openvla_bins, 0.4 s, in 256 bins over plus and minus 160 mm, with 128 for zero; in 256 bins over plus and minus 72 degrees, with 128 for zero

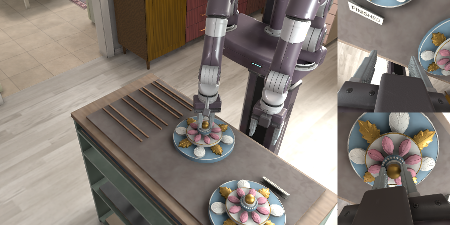R 137 40 1264, 1 74 67, 100 -4 3, 29. L 317 77 1127, 0 75 66, -84 -36 41, 67. Base. Camera 1834, 0 -75 -66

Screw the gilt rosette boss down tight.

128 128 128 128 128 128 119 128 128 128 128 128 128 181 128 128 128
